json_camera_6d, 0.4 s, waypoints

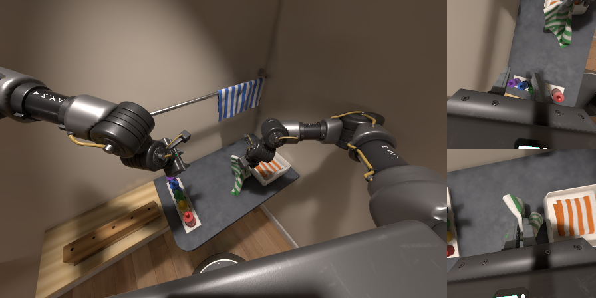R 92 64 733, -23 27 93, 82 -47 34, 8. L -148 38 547, 16 13 98, 48 86 -19, 44. Base. Head -11 49. Camera 772, 0 -66 -75
{"right": {"position": [0.092, 0.064, 0.733], "rotation": [-0.528, -0.841, 0.117, 0.818, -0.467, 0.335], "gripper": 0.008}, "left": {"position": [-0.148, 0.038, 0.547], "rotation": [0.864, -0.498, -0.074, 0.478, 0.858, -0.188], "gripper": 0.044}, "base": [0.000, 0.000, 0.000], "head": [-0.199, 0.851]}

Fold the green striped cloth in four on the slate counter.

{"right": {"position": [0.093, 0.064, 0.732], "rotation": [-0.528, -0.841, 0.117, 0.818, -0.467, 0.335], "gripper": 0.005}, "left": {"position": [-0.146, 0.040, 0.550], "rotation": [0.864, -0.498, -0.074, 0.478, 0.858, -0.188], "gripper": 0.045}, "base": [0.000, 0.000, 0.000], "head": [-0.199, 0.851]}
